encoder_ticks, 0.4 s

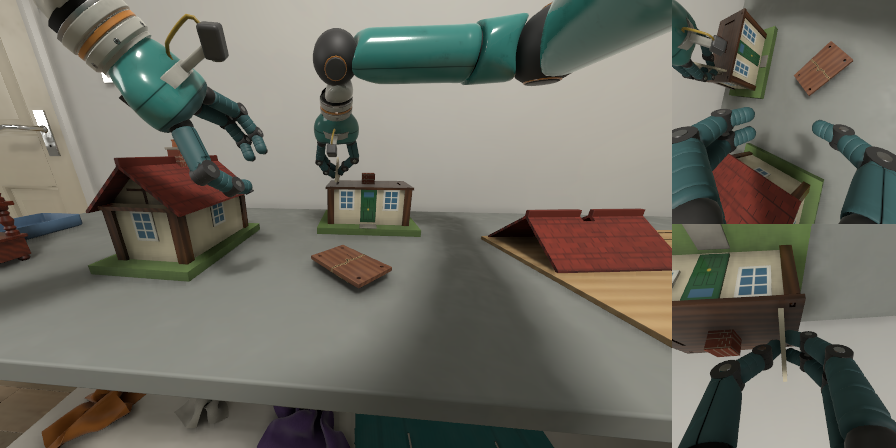R joints 66 92 -36 115 53 -88 2, 550 -469 144, 45 -46 -77, 75 66 4, 0, tips 0 -9 145, 12 7 146, -12 7 146. L joints 108 30 -65 94 -92 54 -145, 459 -210 165, 0 -70 -71, -64 55 -54, 59, tips 0 39 137, 12 -38 138, -12 -38 138. Torso joints 380. Base. Head -46 18. Camera 160 -67 187, 66 -68 -31, -72 -70 0
2798,3094,1639,3353,2653,1043,2075,0,0,-9,145,12,7,146,-12,7,146,3275,2389,1313,3120,996,2665,402,59,0,39,137,12,-38,138,-12,-38,138,380,0,0,2048,1527,2253

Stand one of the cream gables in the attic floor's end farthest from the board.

2787,3089,1634,3353,2640,1053,2083,0,0,12,134,12,-12,136,-12,-11,136,3275,2389,1313,3120,996,2665,402,59,0,38,137,12,-38,139,-12,-37,138,380,0,0,2048,1527,2253
